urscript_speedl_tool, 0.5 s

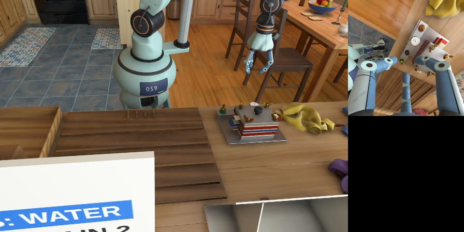R 342 451 877, 0 100 0, 11 0 -99, 44, tips 0 -30 147, 26 15 146, -25 15 147. Base. Camera 681, 3 63 77, 100 -5 0

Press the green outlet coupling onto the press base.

halt
